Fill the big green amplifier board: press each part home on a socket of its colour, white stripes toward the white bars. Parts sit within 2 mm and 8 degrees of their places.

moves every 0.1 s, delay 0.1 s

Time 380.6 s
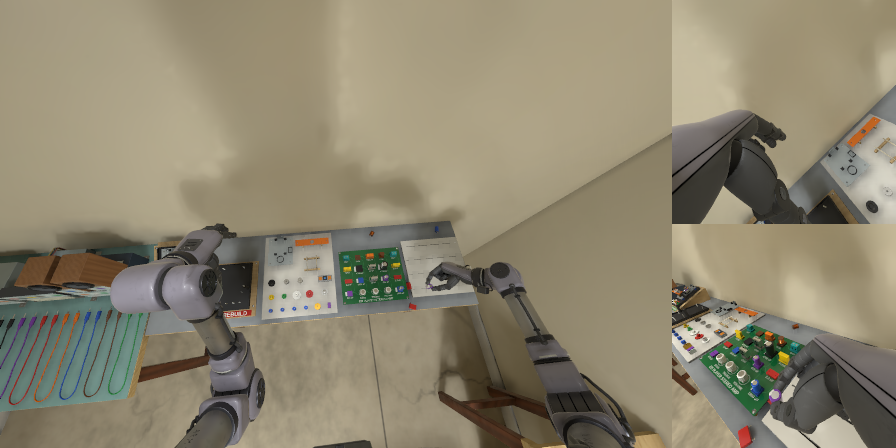C564 R586701290447577463455512588003t514533624i521557625m505545563r488543556l472541551e615629213 L428636297493600506494505400096t515512623i526395624m505394625r484394622l460398603e447648221 E494564

hold
hold
hold
hold
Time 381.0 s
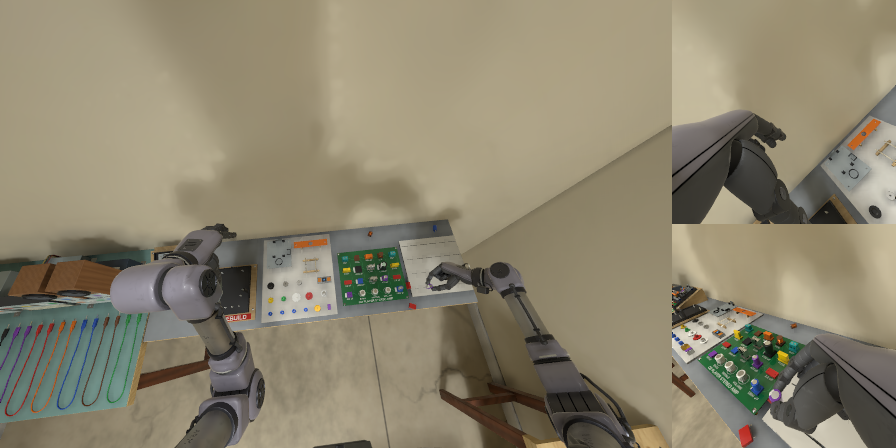C563 R584708286447577463456512589003t514533624i521557625m505545563r488543556l472541551e612637209 L426643294493600506493505400096t515512623i526395624m505394625r484394622l460398603e444655218 E494564

R497502503
R494506505500499500500
R495515505
R497523503
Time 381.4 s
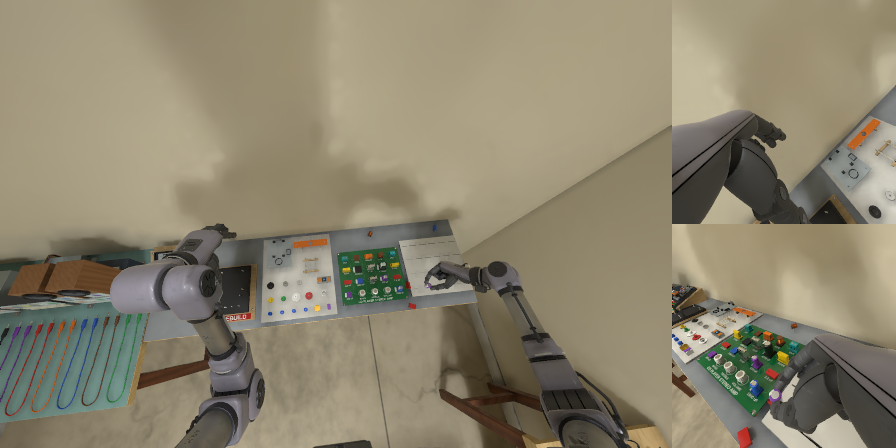C563 R583710287447576463455512588003t514533624i521557625m505545563r488543556l472541551e608640212 L426643294493600506493505400096t515512623i526395624m505394625r484394622l460398603e444655218 E494564

R498527501
R499528500
R500524500
R500516500
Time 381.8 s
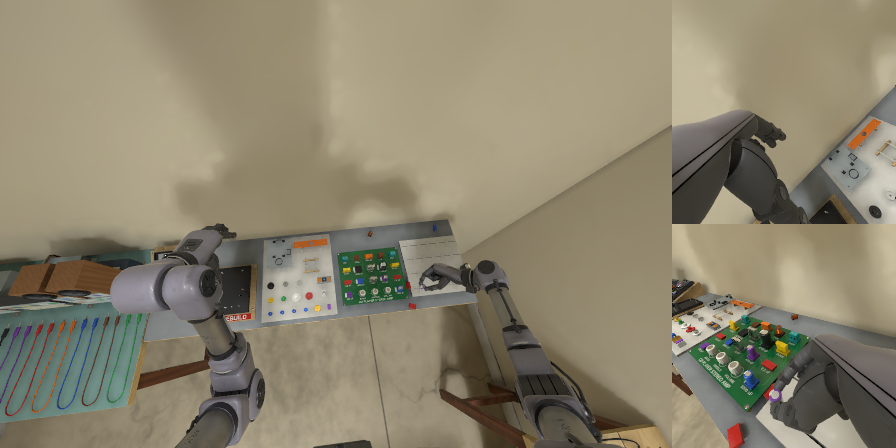C563 R582722288447576463455512588003t514533624i521557625m505545563r488543556l472541551e601644218 L426643294493600506493505400096t515512623i526395624m505394625r484394622l460398603e444655218 E494564

R501508500
hold
hold
R500500500
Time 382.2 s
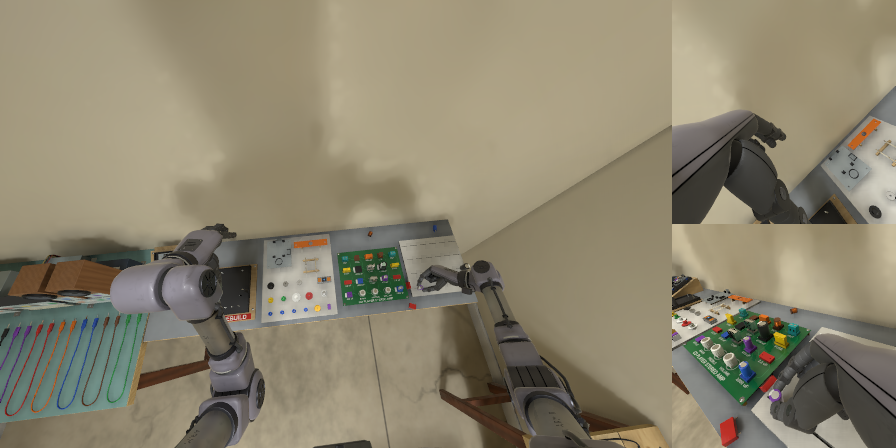C563 R582725288447576463455512588003t514533624i521557625m505545563r488543556l472541551e600645219 L426643294493600506493505400096t515512623i526395624m505394625r484394622l460398603e444655218 E494564

hold
R500501501498502499500
R500502502496503498500
R500503501
R500503500
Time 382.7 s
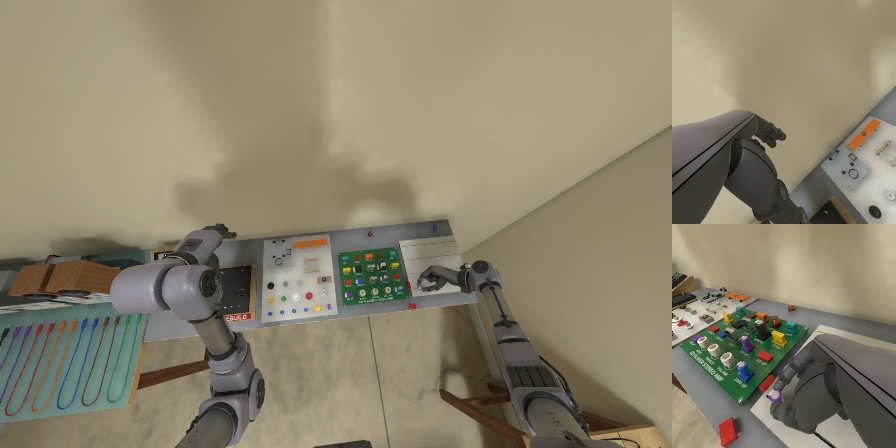C563 R582726288447576462457515589003t514533624i521557625m505545563r488543556l472541551e599645219 L426643294493600506493505400096t515512623i526395624m505394625r484394622l460398603e444655218 E494564

R500503499
R500503500
hold
hold
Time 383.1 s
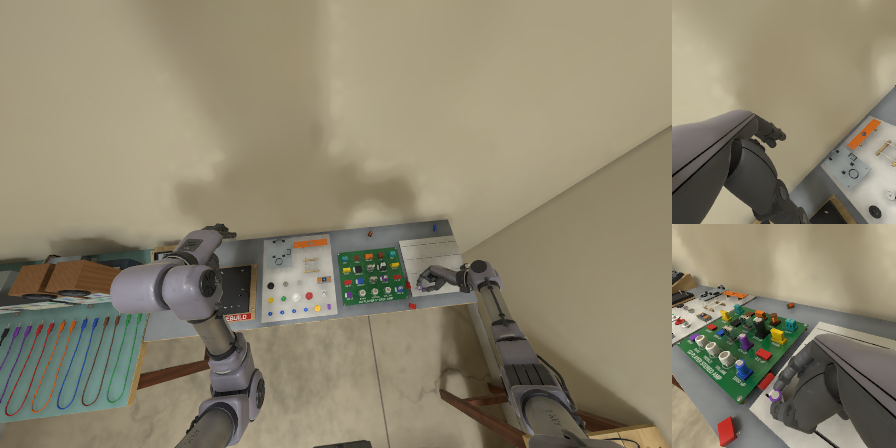C563 R582727288448576462457516589003t514533624i521557625m505545563r488543556l472541551e598645220 L426643294493600506493505400096t515512623i526395624m505394625r484394622l460398603e444655218 E494564

hold
R500501500
R500502500
hold
hold
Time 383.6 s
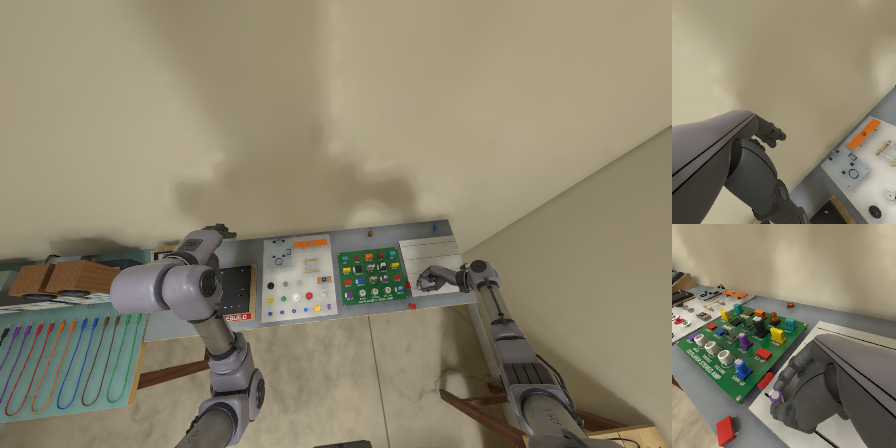C563 R582728288448576462457516589003t514533624i521557625m505545563r488543556l472541551e598645221 L426643294493600506493505400096t515512623i526395624m505394625r484394622l460398603e444655218 E494564

hold
Rt502506499i500494498
Rt501500500i500499500
Rt500499500i500501500
hold
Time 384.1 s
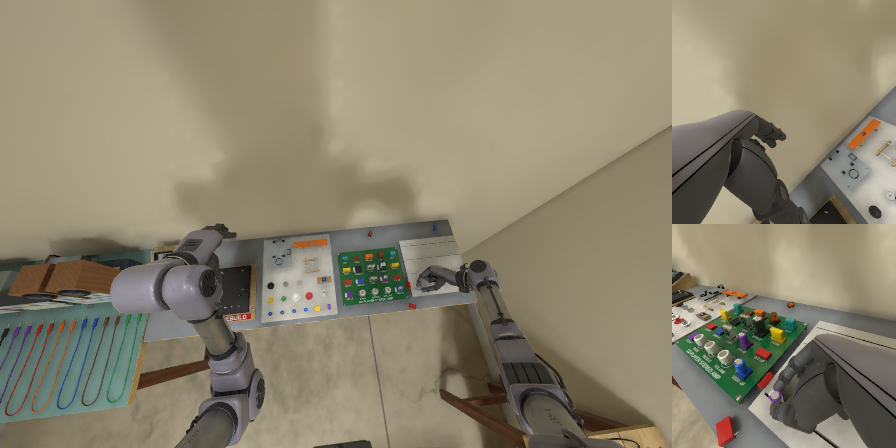C563 R582728288448576462457516589005t515532624i521558626m505545563r488543556l472541551e598645221 L426643294493600506493505400096t515512623i526395624m505394625r484394622l460398603e444655218 E494564

Rt500500499i500501500
Rt500499500i500501500
Rt500496500i501504500
hold
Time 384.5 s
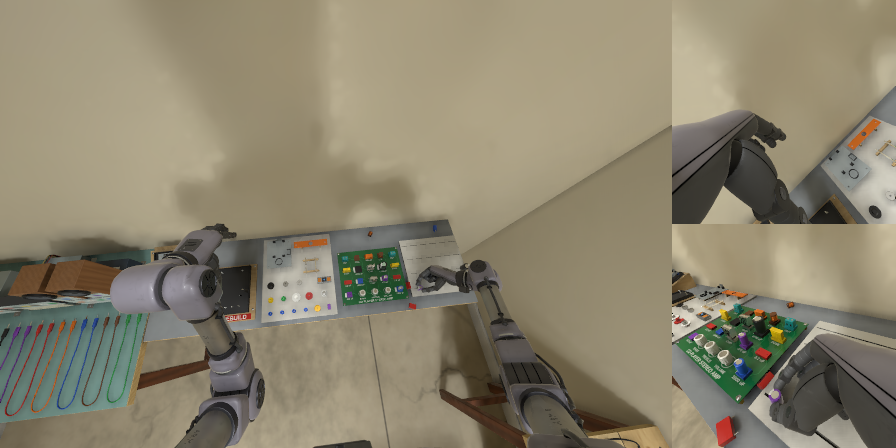C563 R582728288448576462457516589007t514530624i522560626m505545563r488543556l472541551e598645221 L426643294493600506493505400096t515512623i526395624m505394625r484394622l460398603e444655218 E494564

Rt500498500i500504500m500499504r500499503l500499503
Rm500500506r500498506l500499504
R499496500m500500506r500497507l500499504
R499490500500501499500i500501500m500500506r500499505l500499504
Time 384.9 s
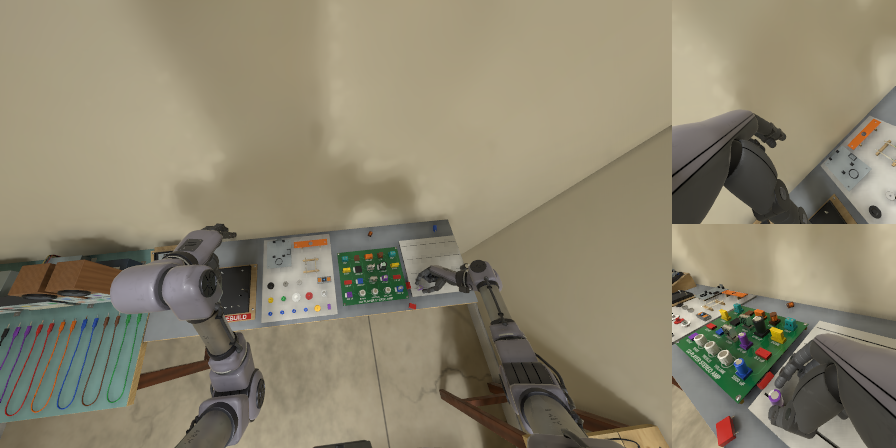C563 R582728288448576462457516589012t514528624i522564626m505544567r488542559l472540553e598645221 L426643294493600506493505400096t515512623i526395624m505394625r484394622l460398603e444655218 E494564

R500489499501504498500m500499505r500499504l500499504
R498491499502507496500t501500500l500499503
R496493499504511493500m500500502l500499502
R494496500505513492500
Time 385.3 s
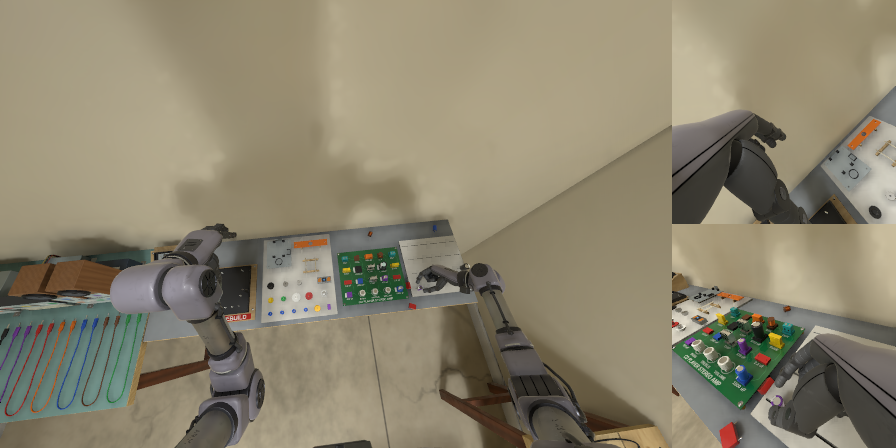C563 R582723288449580467465516593012t515528624i522565626m505543573r489540566l473538558e601644210 L426643294493600506493505400096t515512623i526395624m505394625r484394622l460398603e444655218 E494564

R492498499505514492500
R491498500506514492500
R492499500506514491500
R492500500506514491500
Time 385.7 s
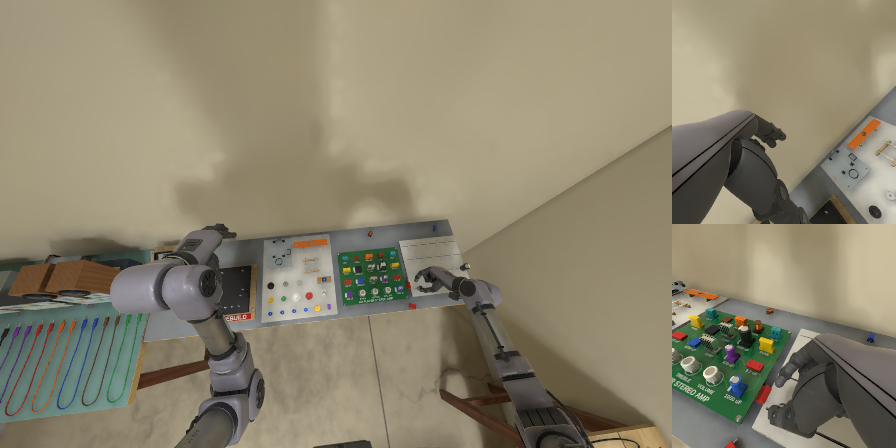C563 R579722289455588484487511599012t515528624i522565626m505544574r489540566l473538559e597646197 L426643294493600506493505400096t515512623i526395624m505394625r484394622l460398603e444655218 E494564

R493501500506512493500
R495502500505510494500
R498502500503507495500
R499501500501503498500
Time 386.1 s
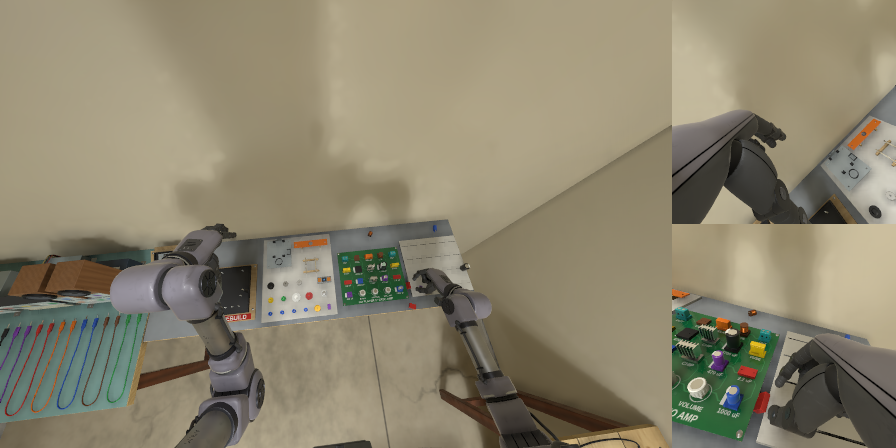C563 R577723290462593497504504600012t515528624i522565626m505544574r489540566l473538559e590649190 L426643294493600506493505400096t515512623i526395624m505394625r484394622l460398603e444655218 E494564

R500500500
hold
hold
hold
R496500500t500498500i500502500
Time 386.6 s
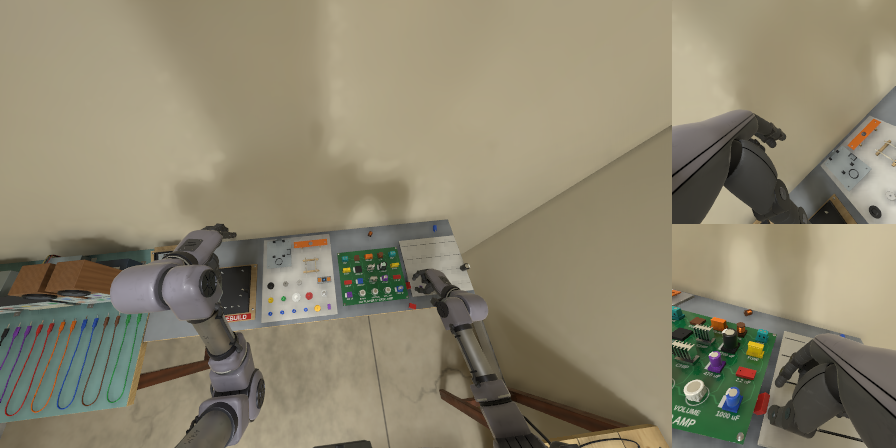C563 R576723290464593499507503600012t515528624i522565626m505544574r489540566l473538559e588649189 L426643294493600506493505400096t515512623i526395624m505394625r484394622l460398603e444655218 E494564

R492500500501500500500t500495500i501506500
R491504500t500494500
R494509500
R497514500
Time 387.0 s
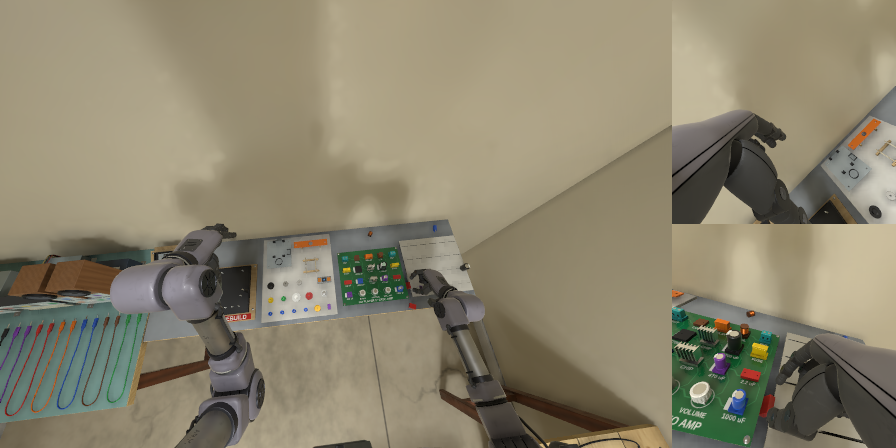C563 R573724290464593500507503600020t515522624i523571626m505544574r489540566l473538559e584650190 L426643294493600506493505400096t515512623i526395624m505394625r484394622l460398603e444655218 E494564

R499516500
R500515500
R500512500
R500506500
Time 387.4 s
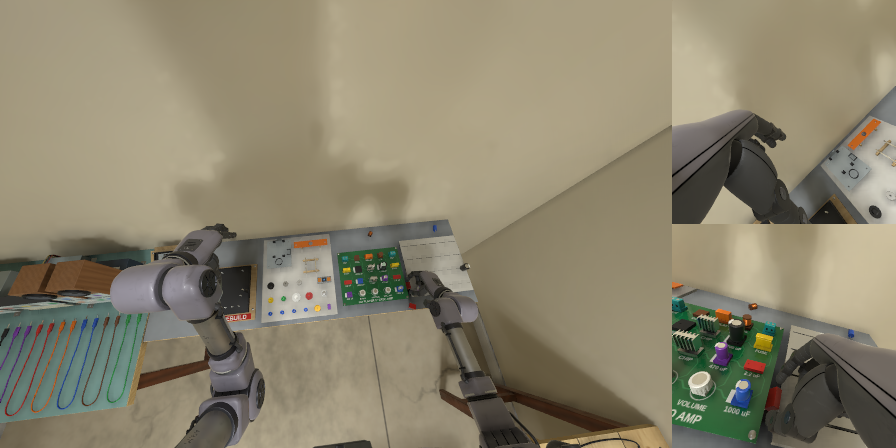C563 R573730290464593500507503600021t515521624i523571626m505544574r489540566l473538559e582652191 L426643294493600506493505400096t515512623i526395624m505394625r484394622l460398603e444655218 E494564

hold
Ri500501500
hold
Rt499501500i500498500
Rt499504500i499495500
hold
Rt499504500i499495500
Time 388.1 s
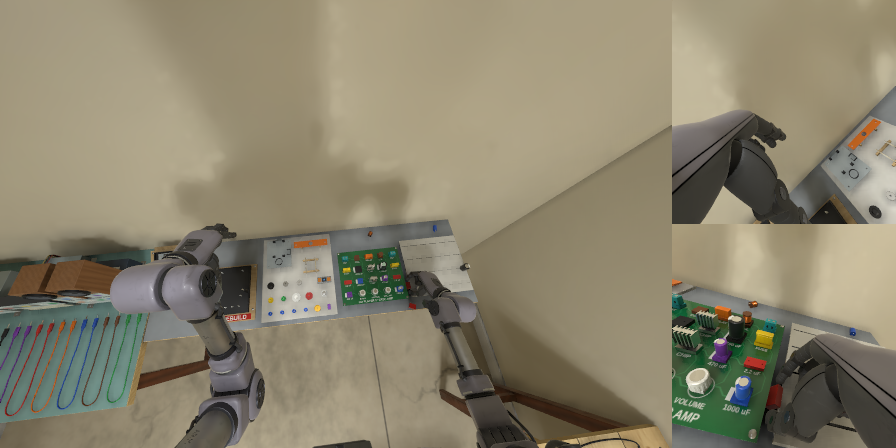C563 R573731290464593500507502600018t516523624i522568626m505544574r489540566l473538559e582652192 L426643294493600506493505400096t515512623i526395624m505394625r484394622l460398603e444655218 E494564

Rt499504500i499495500
Rt499504500i499494500
Rt499504500i499494500
Rt500502499i500497499
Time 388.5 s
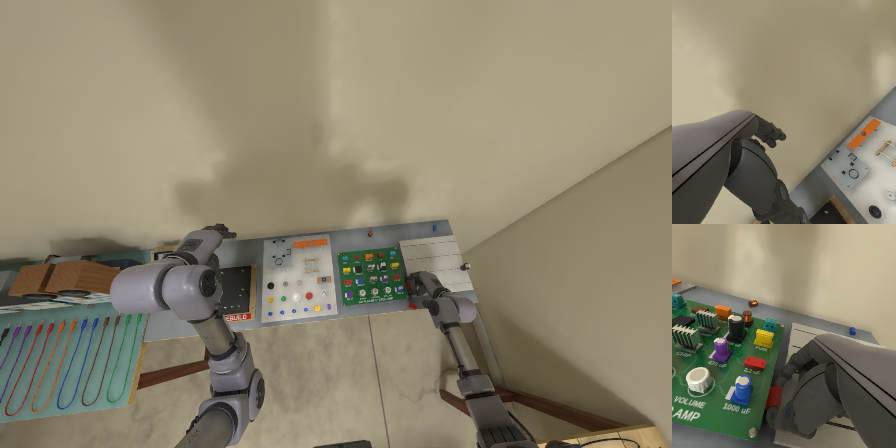C563 R573731290464593500507503600013t515525625i522563626m505544574r489540566l473538559e582652192 L426643294493600506493505400096t515512623i526395624m505394625r484394622l460398603e444655218 E494564

Rt500508498i499492497m500500498r500501499l500500499
Rt500511497i499490496m500500497r500500497l500500497
Rt501511498m500500497r500500497
R502498500t501507499i500495499m500500497r500500497l500500498
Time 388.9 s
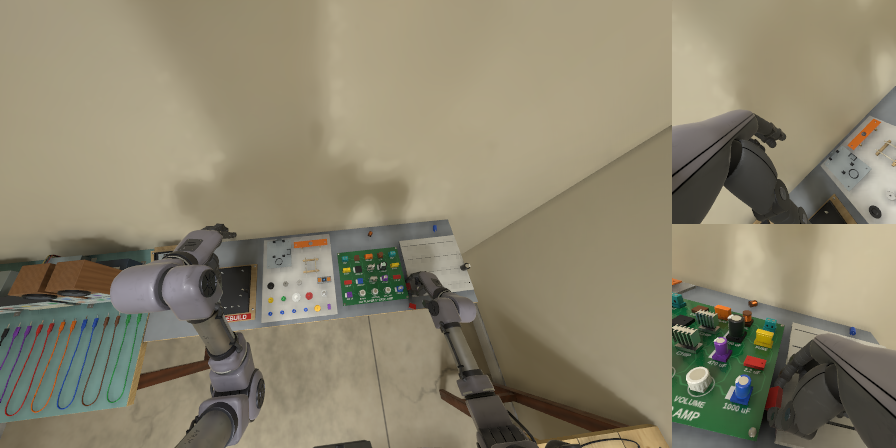C563 R573731290464593500507503600012t515526624i522562625m505544572r489540564l473538558e582652192 L426643294493600506493505400096t515512623i526395624m505394625r484394622l460398603e444655218 E494564

R503496501m500500497r500500497l500500498
R503495501m500500497r500500497l500500498
R503495500i499493498m500500497r500501497l500501498
R503496500
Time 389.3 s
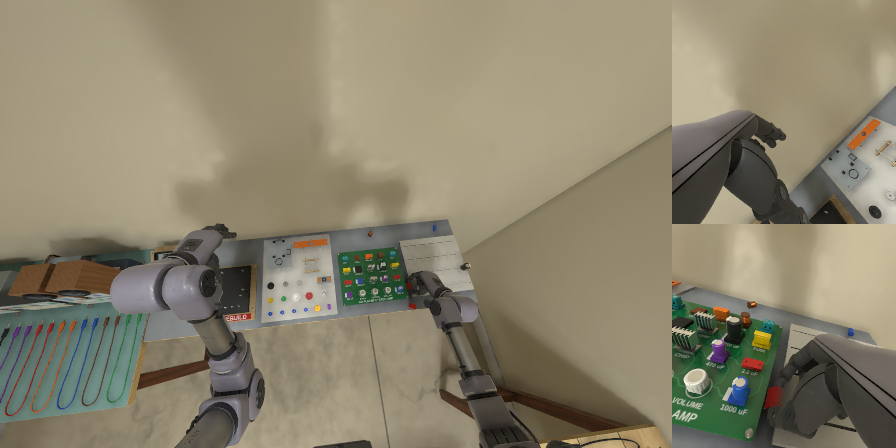C563 R574730290464593500507503600012t515526624i522563626m505544568r489540560l473538554e583651191 L426643294493600506493505400096t515512623i526395624m505394625r484394622l460398603e444655218 E494564

R502496500m500500498r500501499l500501499
R501497500
hold
hold
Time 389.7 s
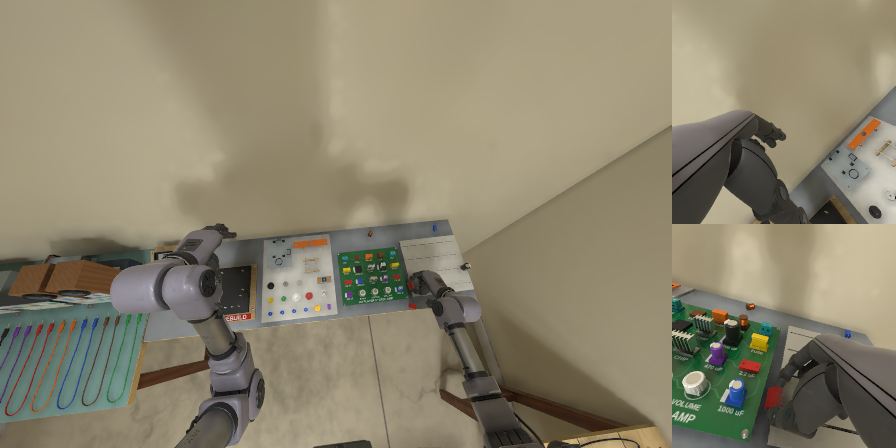C563 R575728290464593500507503600012t515526624i522563626m505544566r488541558l473539553e584651191 L426643294493600506493505400096t515512623i526395624m505394625r484394622l460398603e444655218 E494564

hold
R500494501500501500500
R500488501499503499500
R500489501498508497500
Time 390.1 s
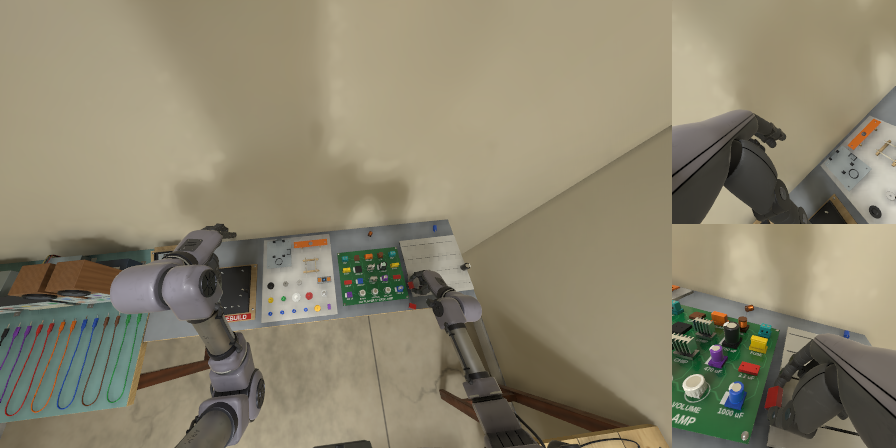C563 R575727290464593500508503600012t515526624i522563626m505544566r488541558l473539553e585651191 L426643294493600506493505400096t515512623i526395624m505394625r484394622l460398603e444655218 E494564

R500492501497512495500
R499494502496515495500t502508498i499491497m500501499r500501499l500501499
R500495504495516494500t502510498i499490497m500501498
R500496505495516494500t502511497i499489496r500501498l500501498
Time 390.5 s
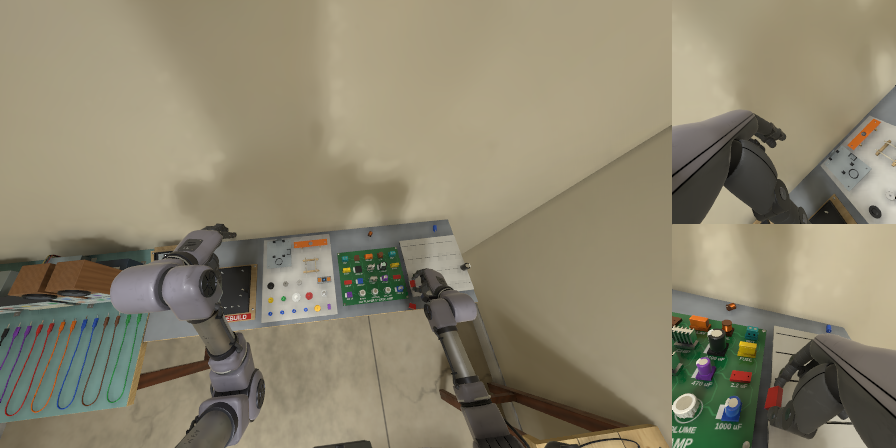C563 R575723291471596501528507596012t515526624i522562626m505544565r488542558l472540553e579652188 L426643294493600506493505400096t515512623i526395624m505394625r484394622l460398603e444655218 E494564

R501498505495517494500t502513497i499488496
R501499504495517494500t502514496i499486495m500500499
R500499505495516494500
R501499506495516494500
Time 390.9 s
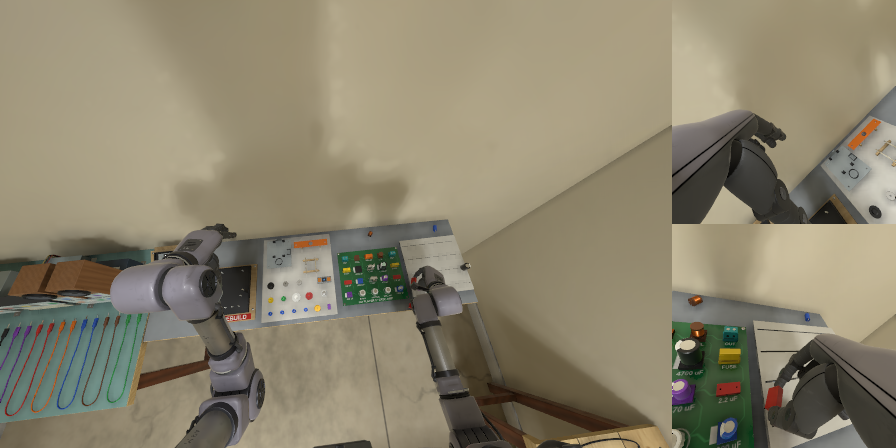C563 R576722293479598500551511585012t514527624i522562626m505545563r488543556l472540551e568655191 L426643294493600506493505400096t515512623i526395624m505394625r484394622l460398603e444655218 E494564

R501499506495517494500t503513497i499487495
R501499506495516494500t504514497i499486495
R501500506495516493500
R501500506495516493500
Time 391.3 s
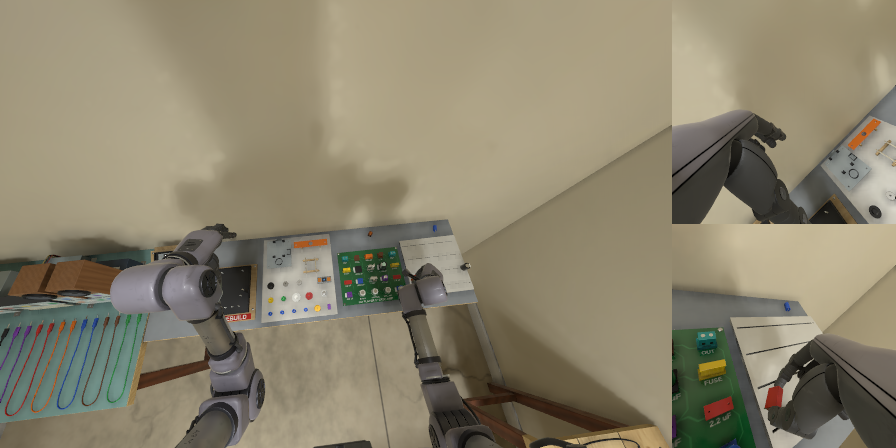C563 R577722295489599496574511566012t515527624i522562625m505545563r488543556l472540551e558657200 L426643294493600506493505400096t515512623i526395624m505394625r484394622l460398603e444655218 E494564

R501500506495516494500t502513497i499488496
R502500506495516494500t502512497i499489496
R501500506495517494500t501507498i499493498
R501500506495517494500t502506499i500494498m500500501
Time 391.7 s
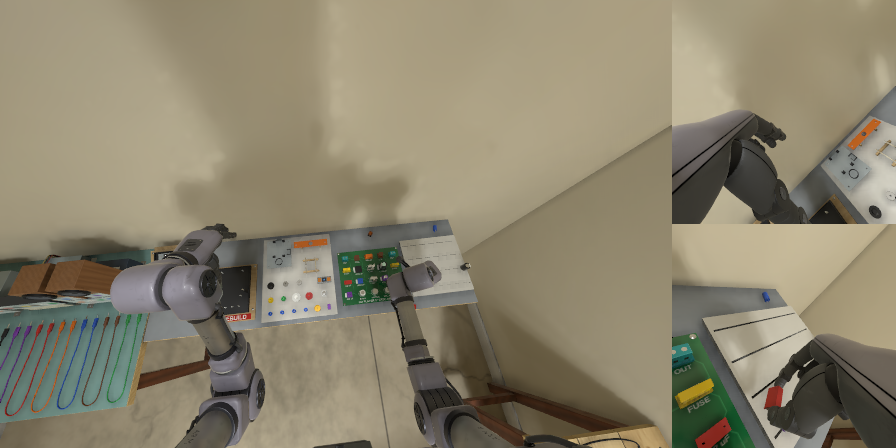C563 R578722298496599491590508544012t515526624i522562625m505545563r488543556l472540551e552657211 L426643294493600506493505400096t515512623i526395624m505394625r484394622l460398603e444655218 E494564

R501500506495516494500r500500501l500500501
R502500505495516494500t502507499
R501501505494516495500m500500501l500499501
R501502505494516495500
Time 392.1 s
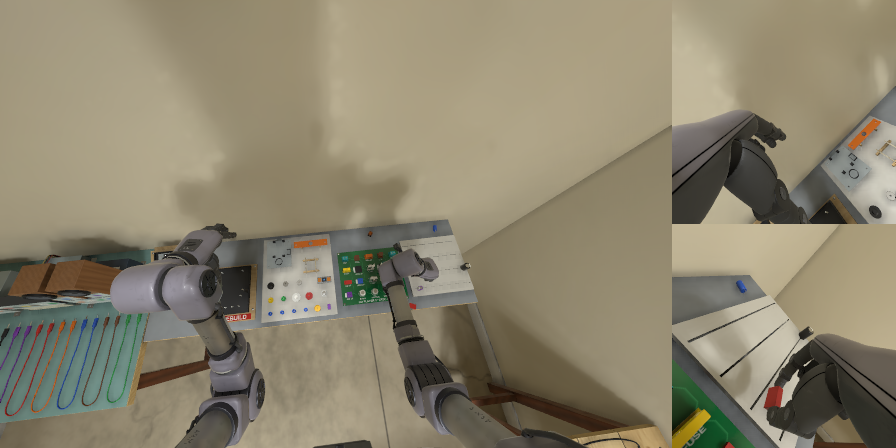C563 R579722300501599483598502520013t516526624i522562625m505545564r488543557l472540552e549656223 L426643294493600506493505400096t515512623i526395624m505394625r484394622l460398603e444655218 E494564

R501501505495516494500
R501501504496515494500
R500503503496512496500
R500507501497508498500
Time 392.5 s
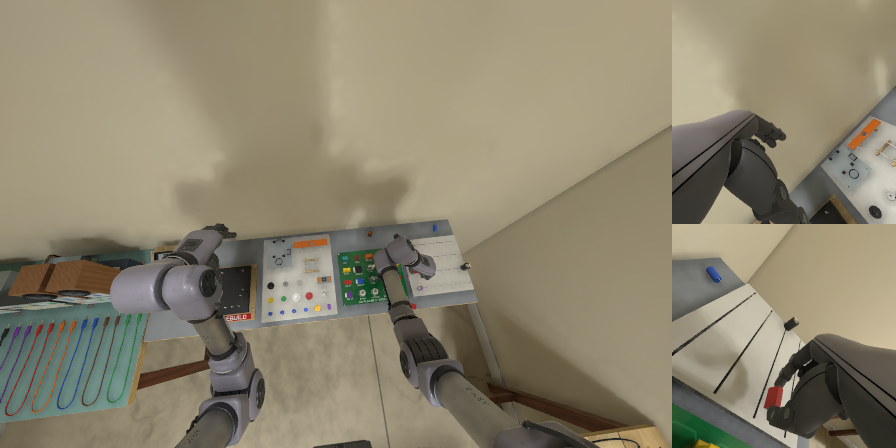C563 R579723301505597477600495500013t516526624i522562625m505545565r488543557l472539552e548654233 L426643294493600506493506400096t515512623i526395624m505394625r484394622l460398603e444655218 E494564

R500509500499504499500
R500506499
R500502500
R500500500500500500500
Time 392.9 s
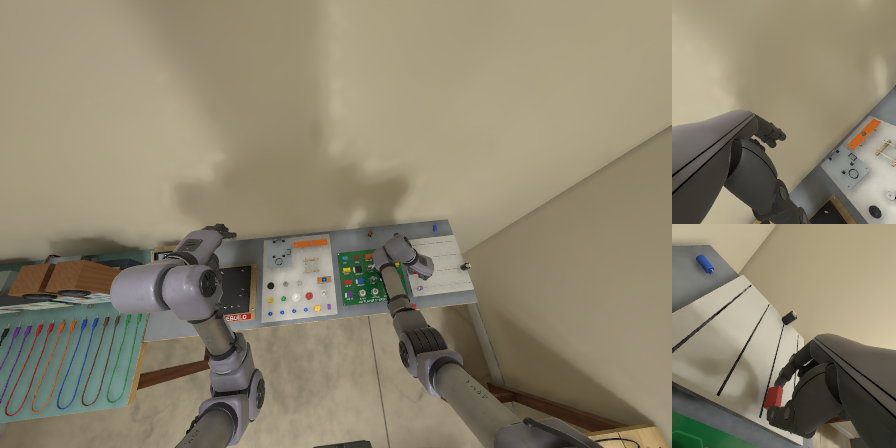C563 R579725301505597475600494494013t516526624i522562625m505545565r488543557l472539552e548652238 L426643294493600506493505400096t515512623i526395624m505394625r484394622l460398603e444655218 E494564

R500500500
R500500501498500500500
R500502503492500500500
R500503504486501500500
R500503503490501500500
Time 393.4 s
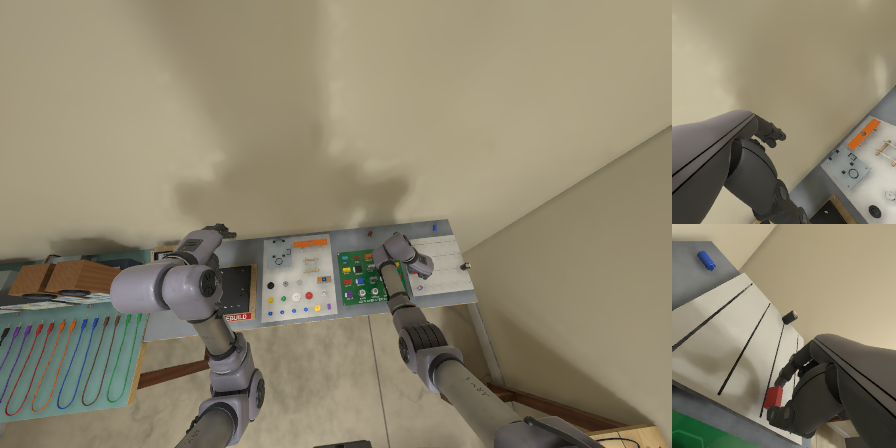C563 R579726301505595469600493494013t516526624i522562625m505545565r488543557l472539552e548650242 L426643294493600506493505400096t515512623i526395624m505394625r484394622l460398603e444655218 E494564

R500503500496500500500t500508498r500499501
R501505498t500507498
R500504500
R500502501
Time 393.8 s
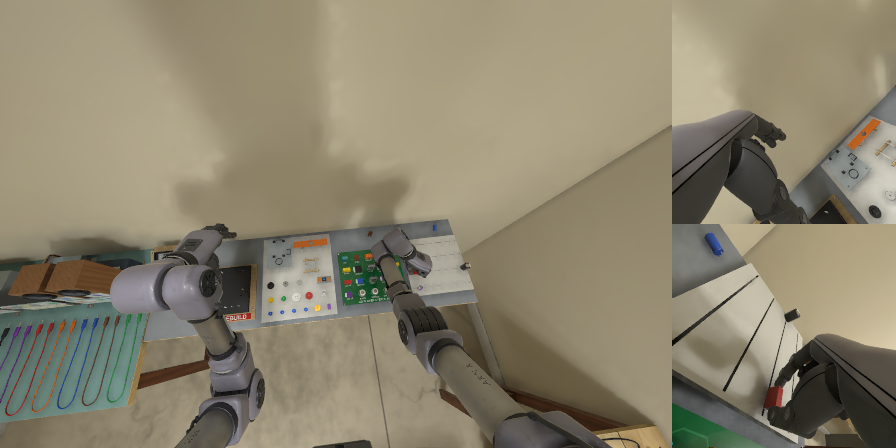C563 R579728301504592460600493494012t515526624i522562625m505545565r488542558l472539552e548646250 L426643294493600506493505400096t515512623i526395624m505394625r484394622l460398603e444655218 E494564

Rt502507499
hold
hold
Rt501503499i500497499
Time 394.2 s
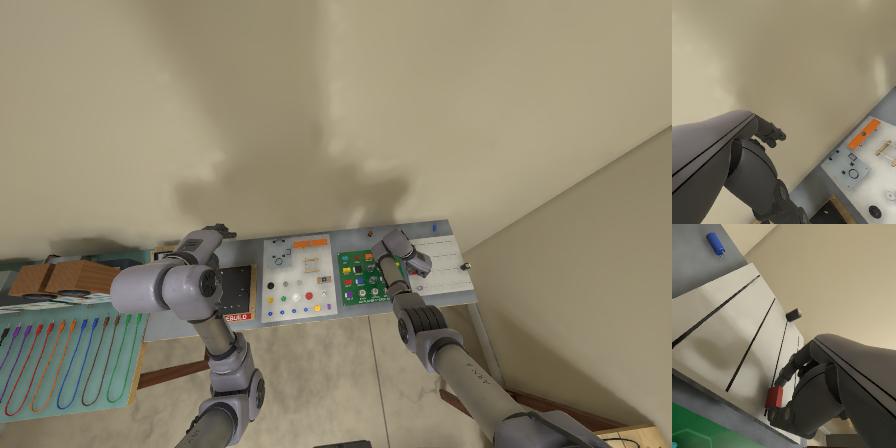C563 R579728302504592461600493494013t515526624i522562625m505545565r488542558l472539552e548646250 L426643294493600506493505400096t515512623i526395624m505394625r484394622l460398603e444655218 E494564

Rt499500500i500499500
Ri500501500
Rt500499500
Ri500501500
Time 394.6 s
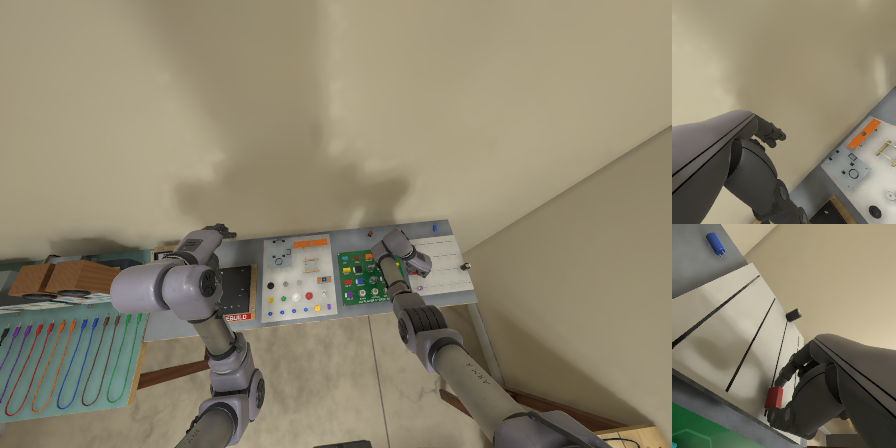C563 R579728302504592461600493494014t514525624i522564626m505545565r488542558l472539552e548646250 L426643294493600506493505400096t515512623i526395624m505394625r484394622l460398603e444655218 E494564

Rt500499500i500501500
Rt500497500i500504500
Ri500503500
Rt500498500i500504500m500499504r500499504l500499503
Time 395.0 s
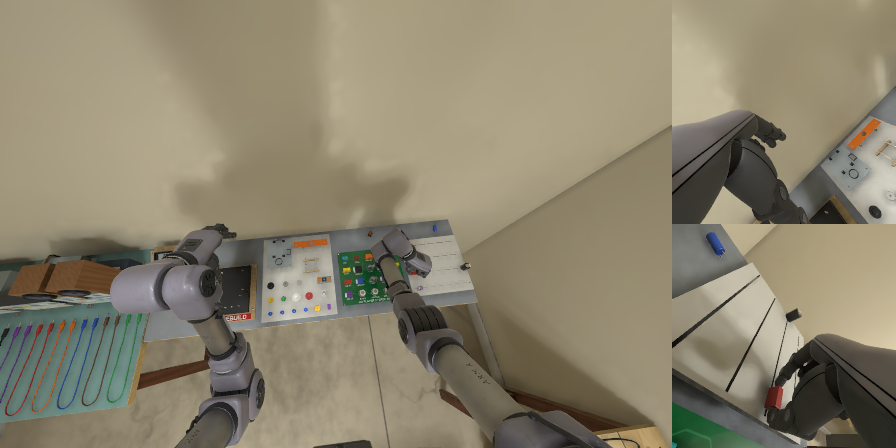C563 R579728302504592461600493494017t515524624i522565626m505545565r488542558l472539552e548646250 L426643294493600506493505400096t515512623i526395624m505394625r484394622l460398603e444655218 E494564

Rt500501500i500503500m500500506r500499505l500499505
R500497500t500501500m500500506r500499505l500499505
R500490500m500499505r500499504l500499504
R501485498502501499500
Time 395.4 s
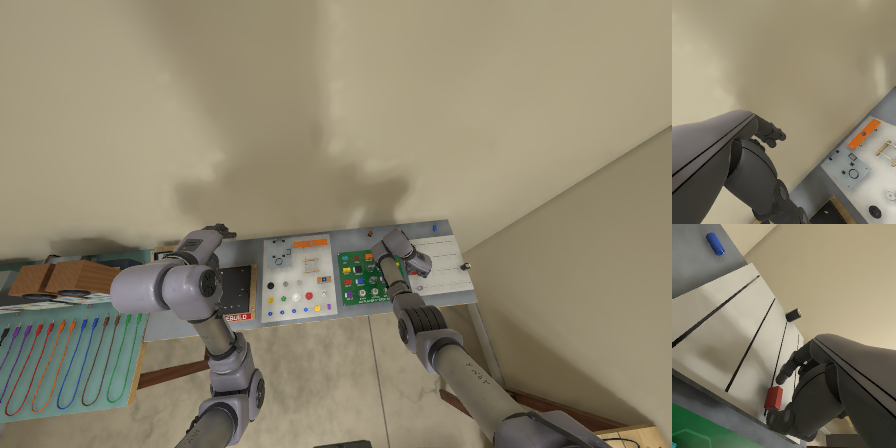C563 R579727302504592461600493494020t515523624i522570626m505544570r489540563l473538557e548647250 L426643294493600506493505400096t515512623i526395624m505394625r484394622l460398603e444655218 E494564

R503483495503504498500m500500502r500500502
R507483489505506498500
R512487483508508497500m500500501
R518491474510510496500
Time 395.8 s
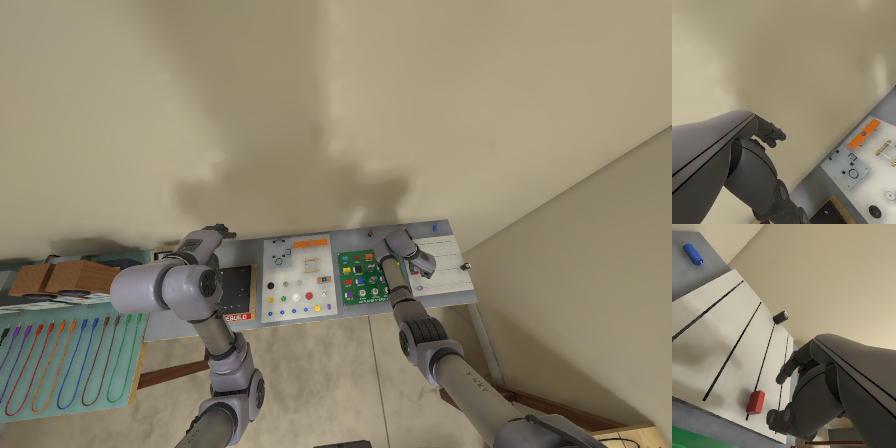C563 R581720300504594465599491489019t515523624i523570626m505544574r489540566l473537559e549650242 L426643294493600506493505400096t515512623i526395624m505394625r484394622l460398603e444655218 E494564

R522494468511512496500
R524497465511512496500
R525499464511512496500
R524499465511512495500
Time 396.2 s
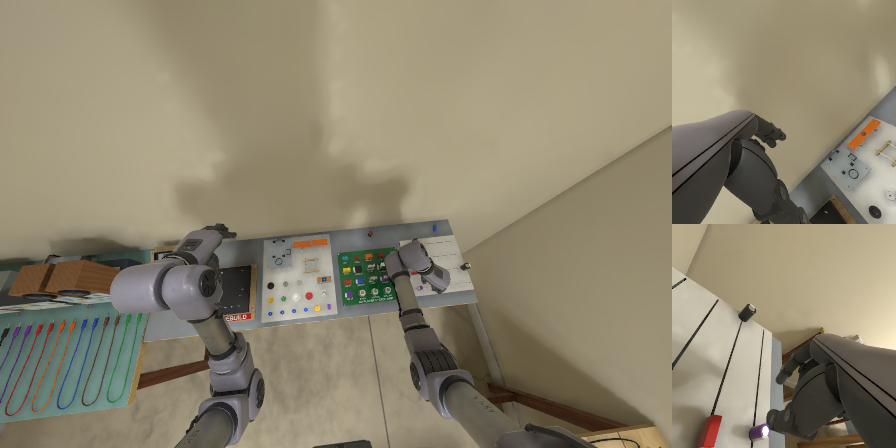C563 R591717285506598482594489469019t515523624i523570626m505543574r489540566l473537559e557657220 L426643294493600506493505400096t515512623i526395624m505394625r484394622l460398603e444655218 E494564

R523500466511512495500
R520502470510511496500
R518503474509511497500
R513505480508509497500
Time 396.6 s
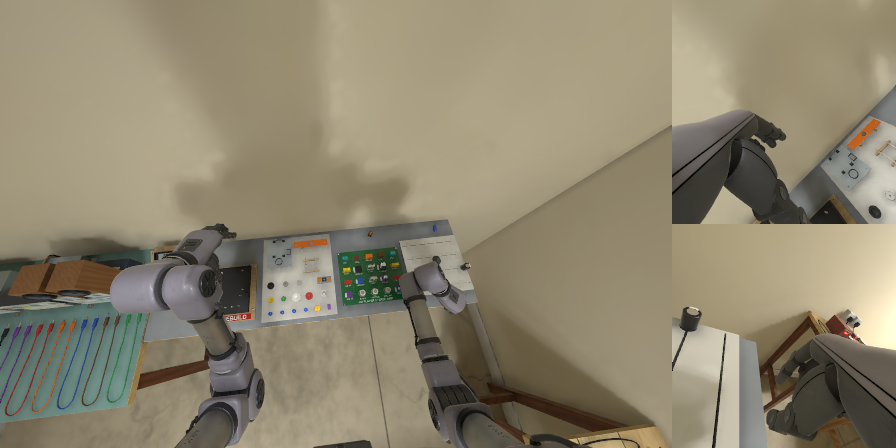C563 R599718273510599496587489453019t515523624i523570626m505543574r489540566l473537559e563657207 L426643294493600506493505400096t515512623i526395624m505394625r484394622l460398603e444655218 E494564

R507508488506507497500
R504508494504505498500
R502504498
hold
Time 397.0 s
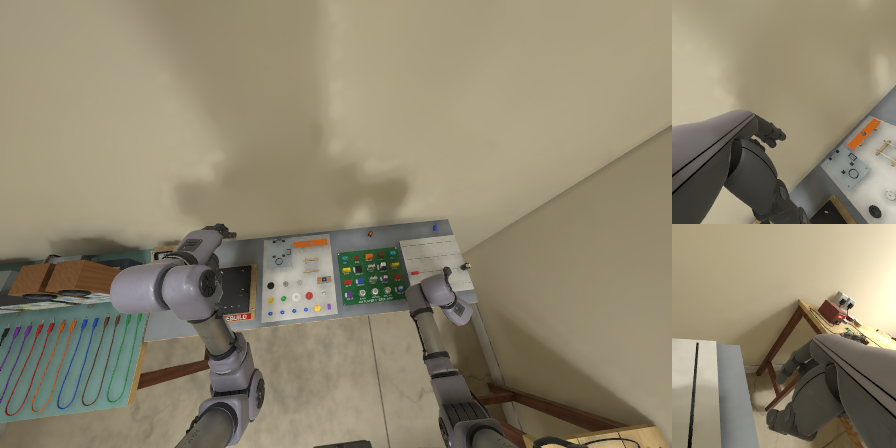C563 R604720267514599504581491442019t515523624i523570626m505543574r489540566l473537559e566657201 L426643294493600506493505400096t515512623i526395624m505394625r484394622l460398603e444655218 E494564

hold
hold
B500497503
B500489513
B500478528
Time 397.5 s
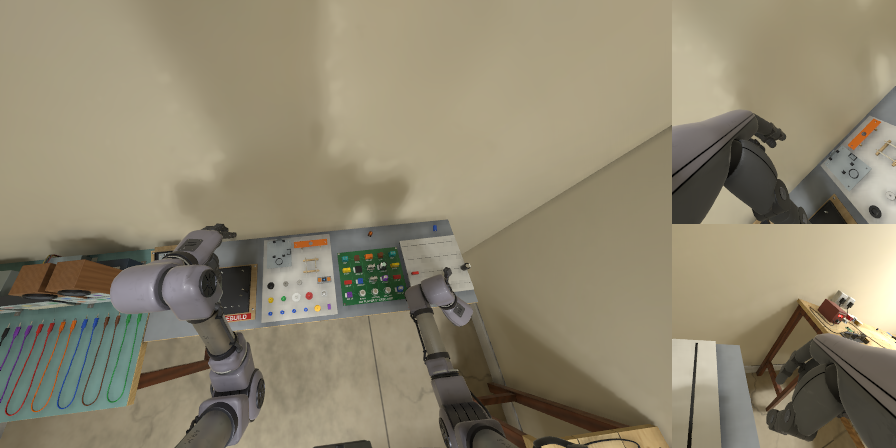C563 R604721267514599504581491442019t515523624i523570626m505543574r489540566l473537559e566657201 L426643294493600506493505400096t515512623i526395624m505394625r484394622l460398603e445655218 E494564

B500466542
B500457553
B501450562
B502444569
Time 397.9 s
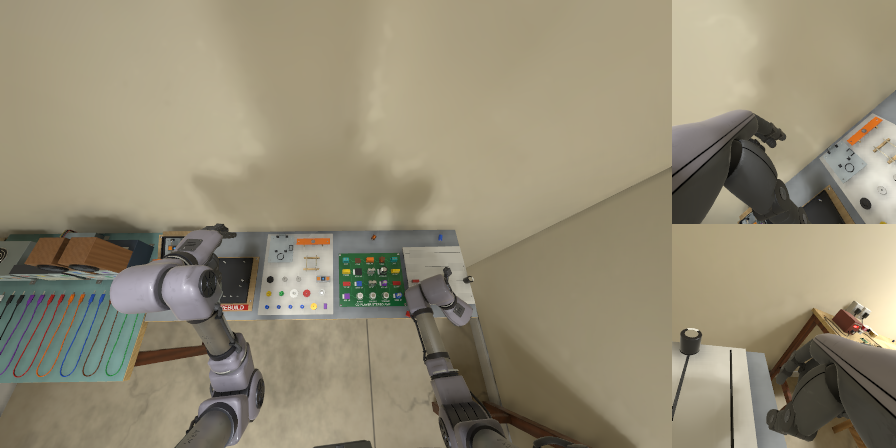C564 R608718272514599505583491445019t515523624i523570626m505543574r489540566l473537559e573654205 L429640293493600506497505400096t515512623i526395624m505394625r484394622l460398603e451652217 E494564

B502441572
B502442571
B502444569
B502449563
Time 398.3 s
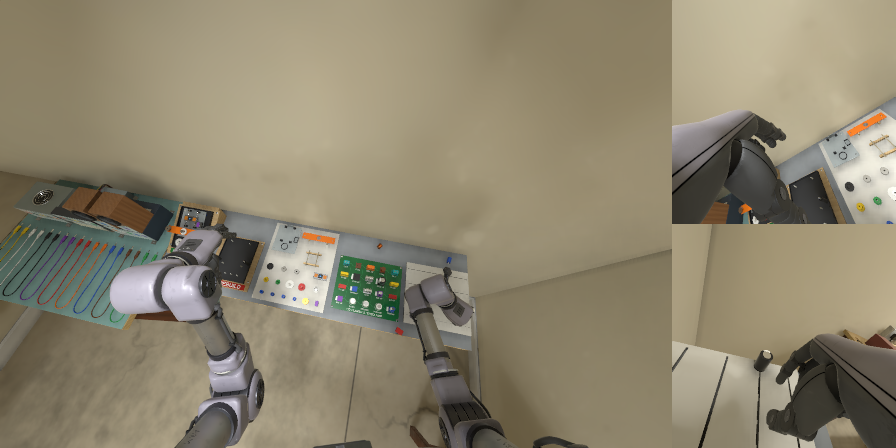C565 R608718272514599505585491448019t515523624i523570626m505543574r489540566l473537559e577654206 L428640287493600506500506400096t515512623i526395624m505394625r484394622l460398603e455652211 E494564

B501458553
B500466543
B500476530
B500487516
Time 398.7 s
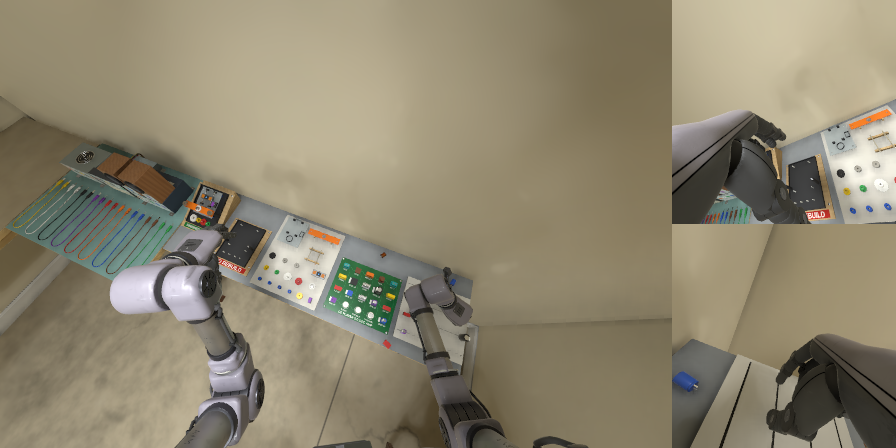C564 R610715269514599504582491444019t515523624i523570626m505543574r489540566l473537559e574652203 L431638292493600506496506400096t515512623i526395624m505394625r484394622l460398603e451650216 E494564

hold
hold
hold
hold
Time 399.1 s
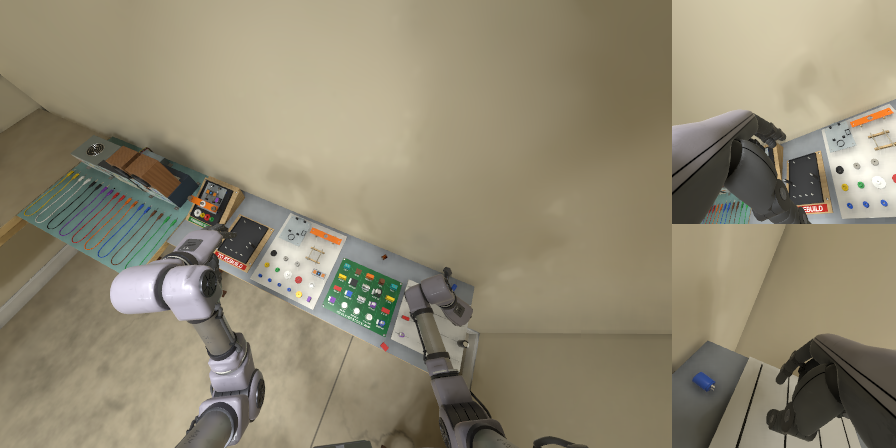C565 R607717268514599504582491443019t515523624i523570626m505543574r489540566l473537559e570653202 L428640292493600506495505400096t515512623i526395624m505394625r484394622l460398603e448652216 E494564

hold
hold
R501495502502502499500t500503500i499497500
R502491505504504499500t501504499i500496499
